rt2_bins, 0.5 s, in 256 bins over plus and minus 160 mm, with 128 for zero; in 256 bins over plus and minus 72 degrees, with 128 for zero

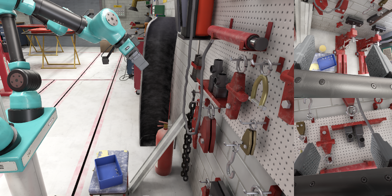R 657 -153 1200, 66 13 -74, -13 99 5, 94. L 434 224 1251, 82 -29 -50, -17 -94 28, 94. Camera 610 -940 1387, 9 91 -40, 100 -9 1

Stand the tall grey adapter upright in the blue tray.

0 187 157 111 57 130 185 106 128 128 128 128 128 128 0
